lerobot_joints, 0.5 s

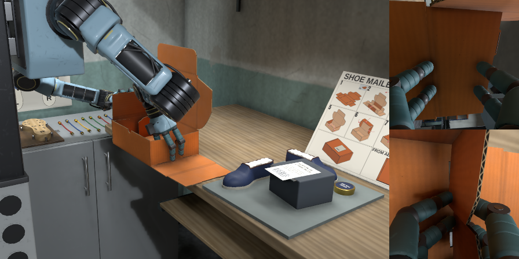R joints 41 33 -84 112 25 -99 163, 373 -128 891, 28 -28 -92, 4 -95 30, 0, tips 19 -8 129, 19 6 130, -19 9 131, -19 -5 128. L joints -6 33 -13 84 130 -82 71, 363 141 985, 5 -99 9, 0 9 100, 54, tips 19 36 131, 19 -34 131, -19 -33 131, -19 36 131. Torso joints 831. Base. Camera -276 -1204 1376, 53 79 -31, 83 -55 1
{"right_j1.pos": 41.4, "right_j2.pos": 32.7, "right_j3.pos": -84.1, "right_j4.pos": 111.9, "right_j5.pos": 25.4, "right_j6.pos": -98.5, "right_j7.pos": 163.2, "right_grip.pos": 0, "right_thumb_x.pos": 18.6, "right_thumb_y.pos": -8.2, "right_thumb_z.pos": 128.8, "right_index_x.pos": 18.6, "right_index_y.pos": 6.5, "right_index_z.pos": 129.9, "right_middle_x.pos": -18.6, "right_middle_y.pos": 9.0, "right_middle_z.pos": 131.2, "right_ring_x.pos": -18.6, "right_ring_y.pos": -4.5, "right_ring_z.pos": 128.2, "left_j1.pos": -6.2, "left_j2.pos": 33.3, "left_j3.pos": -13.0, "left_j4.pos": 83.8, "left_j5.pos": 130.4, "left_j6.pos": -81.7, "left_j7.pos": 70.8, "left_grip.pos": 48, "left_thumb_x.pos": 18.8, "left_thumb_y.pos": 36.0, "left_thumb_z.pos": 131.0, "left_index_x.pos": 18.6, "left_index_y.pos": -34.3, "left_index_z.pos": 130.8, "left_middle_x.pos": -18.6, "left_middle_y.pos": -33.1, "left_middle_z.pos": 130.8, "left_ring_x.pos": -18.6, "left_ring_y.pos": 35.6, "left_ring_z.pos": 131.2, "t1.pos": 830.8, "forward.pos": 0.0, "left.pos": 0.0, "turn_left.pos": 0.0}

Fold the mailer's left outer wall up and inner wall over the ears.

{"right_j1.pos": 41.1, "right_j2.pos": 32.2, "right_j3.pos": -84.5, "right_j4.pos": 110.7, "right_j5.pos": 24.9, "right_j6.pos": -98.1, "right_j7.pos": 163.3, "right_grip.pos": 0, "right_thumb_x.pos": 18.5, "right_thumb_y.pos": -5.6, "right_thumb_z.pos": 128.0, "right_index_x.pos": 18.6, "right_index_y.pos": -4.6, "right_index_z.pos": 124.9, "right_middle_x.pos": -18.6, "right_middle_y.pos": -4.9, "right_middle_z.pos": 125.1, "right_ring_x.pos": -18.6, "right_ring_y.pos": 3.2, "right_ring_z.pos": 125.5, "left_j1.pos": -6.0, "left_j2.pos": 34.3, "left_j3.pos": -13.7, "left_j4.pos": 85.0, "left_j5.pos": 127.8, "left_j6.pos": -79.4, "left_j7.pos": 71.6, "left_grip.pos": 53, "left_thumb_x.pos": 18.8, "left_thumb_y.pos": 36.0, "left_thumb_z.pos": 131.0, "left_index_x.pos": 18.6, "left_index_y.pos": -39.3, "left_index_z.pos": 131.4, "left_middle_x.pos": -18.6, "left_middle_y.pos": -39.3, "left_middle_z.pos": 131.2, "left_ring_x.pos": -18.6, "left_ring_y.pos": 35.8, "left_ring_z.pos": 131.2, "t1.pos": 830.1, "forward.pos": 0.0, "left.pos": 0.0, "turn_left.pos": 0.0}
